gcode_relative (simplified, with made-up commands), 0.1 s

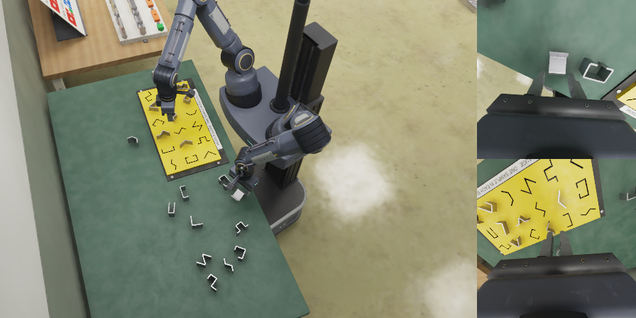R 421 -151 181, 0 0 -100, 56 83 0, 13. L 325 207 30, -1 -1 -100, 21 -98 1, 46. Base. Camera 871 778 1457, -36 -41 -84, -80 60 6

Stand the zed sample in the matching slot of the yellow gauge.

T2 G91 G1 X0.1 Y0.2 Z-4.5
